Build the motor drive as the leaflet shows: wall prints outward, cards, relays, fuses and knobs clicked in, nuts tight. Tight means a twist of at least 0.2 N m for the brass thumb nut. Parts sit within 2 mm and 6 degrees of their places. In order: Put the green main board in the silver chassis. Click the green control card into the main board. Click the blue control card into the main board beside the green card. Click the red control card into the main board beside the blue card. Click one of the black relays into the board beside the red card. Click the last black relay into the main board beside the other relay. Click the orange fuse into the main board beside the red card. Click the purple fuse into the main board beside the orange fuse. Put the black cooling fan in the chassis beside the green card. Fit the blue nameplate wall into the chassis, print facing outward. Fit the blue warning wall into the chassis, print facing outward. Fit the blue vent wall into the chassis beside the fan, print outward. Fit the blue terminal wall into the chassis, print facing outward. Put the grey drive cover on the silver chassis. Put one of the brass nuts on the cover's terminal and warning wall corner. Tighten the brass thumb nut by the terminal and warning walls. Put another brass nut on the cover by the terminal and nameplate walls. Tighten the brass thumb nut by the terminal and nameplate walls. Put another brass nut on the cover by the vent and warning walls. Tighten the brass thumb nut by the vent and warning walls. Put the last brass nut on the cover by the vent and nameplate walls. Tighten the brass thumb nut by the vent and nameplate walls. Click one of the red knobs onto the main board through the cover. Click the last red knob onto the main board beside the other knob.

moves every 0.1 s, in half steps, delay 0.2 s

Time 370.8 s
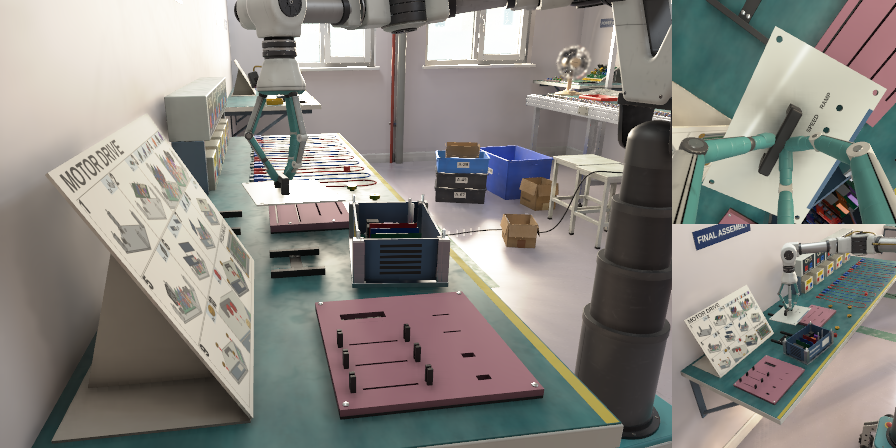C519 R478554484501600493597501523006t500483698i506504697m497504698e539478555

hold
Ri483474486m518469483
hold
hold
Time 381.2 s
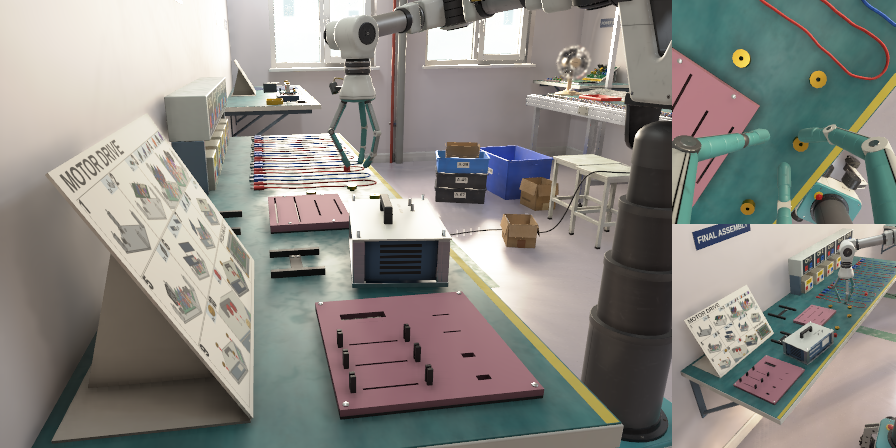C519 R513565566501600500597499523037t500475699i522512699m478513699e581474621

R495528572
R496538563501494502500
R497542544
R500542523
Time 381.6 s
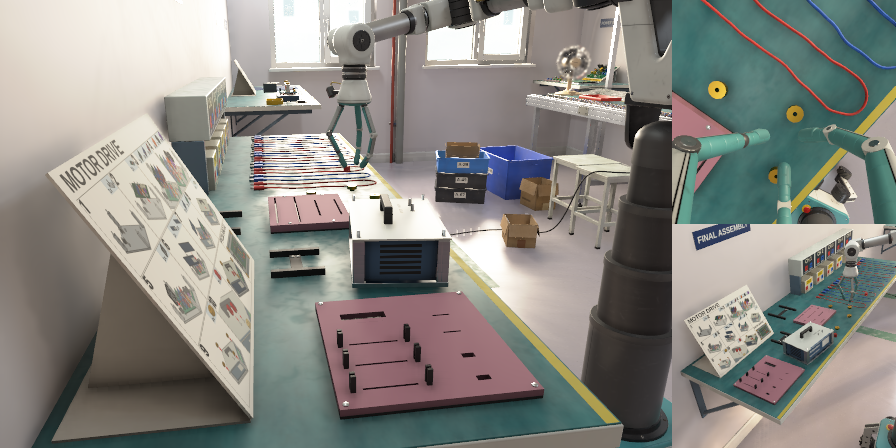C519 R512569580500600500596500527037t500475699i522512699m478513699e586474624

R503528508
hold
hold
hold
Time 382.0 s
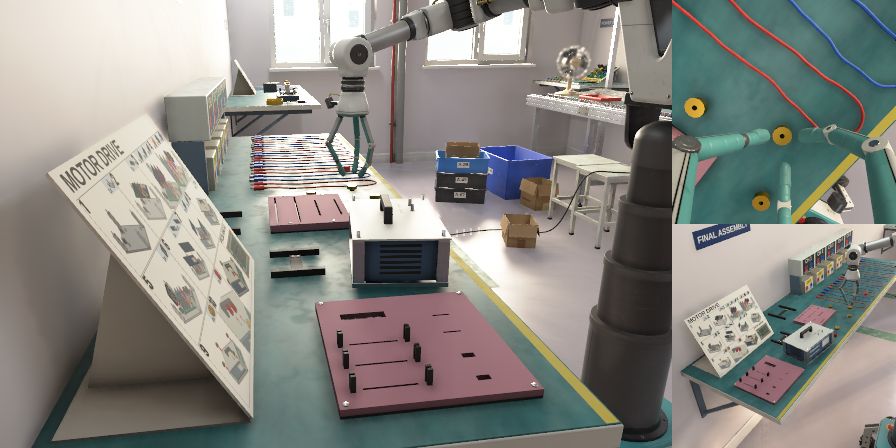C519 R511576586500600500596500529037t500475699i522512699m478513699e587475625

R501514497
R500530496
R500542496e483508489
R500540496e483508489
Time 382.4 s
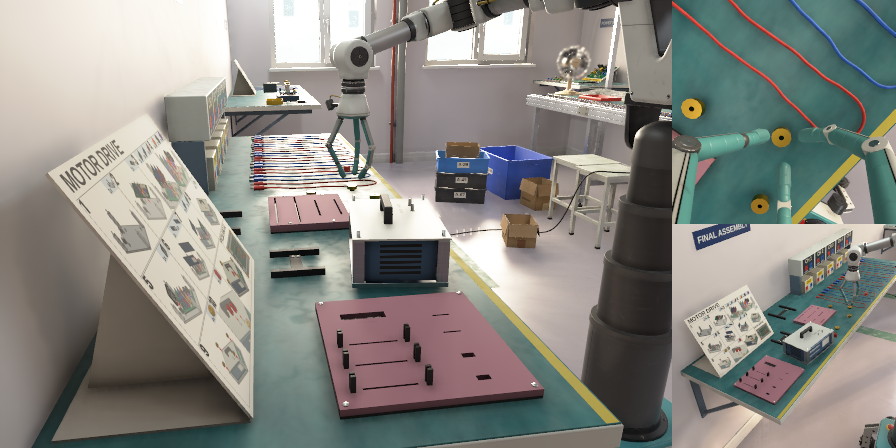C519 R511577587499600500596500529037t500475699i522512699m478513699e587475625

R503526497500500500500e488510492
Re494508496
hold
hold
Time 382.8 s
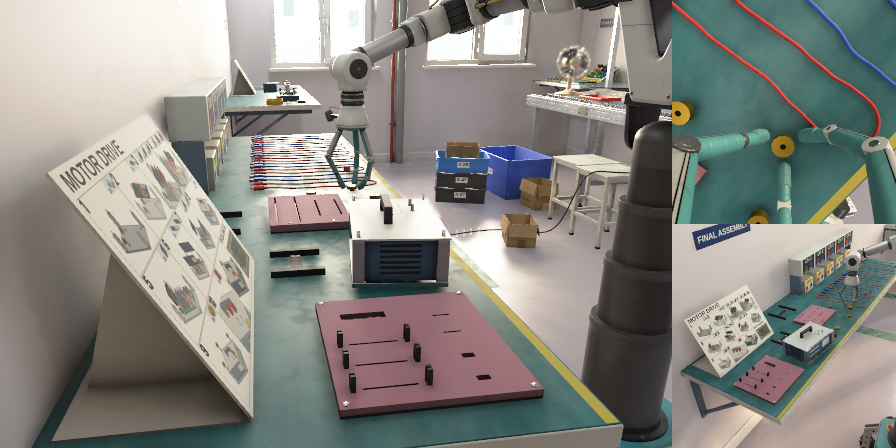C519 R511585586500600500596500529037t500475699i522512699m478513699e585476623

hold
Rt500502500i498499500m502499500
Rt500505500i496498500m504498500
hold
Rt500505500i496498500m504498500
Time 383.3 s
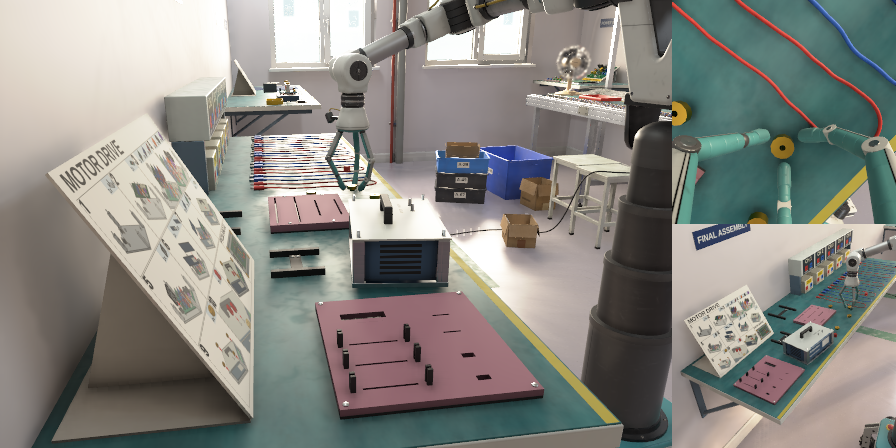C519 R511585586500600500596500529037t500475699i521512699m478513699e585477623

Rt500505500i496498500m504497500
hold
hold
Rt500506498i492495497m508495497
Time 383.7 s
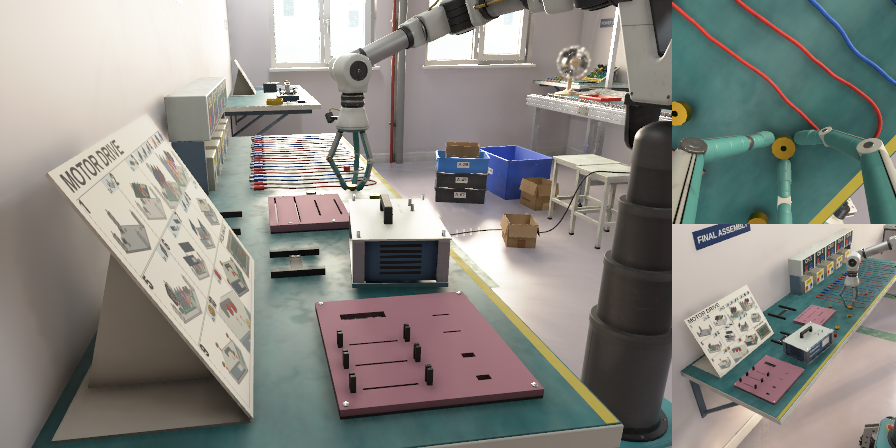C519 R511585586500600500596500529025t500482699i516509699m483510699e585477623

Rt500511496i486492495m514492495
Rt500512495i485491494m515492494
Rt500511496
R501496497m515491494
Ri485492494m515490494
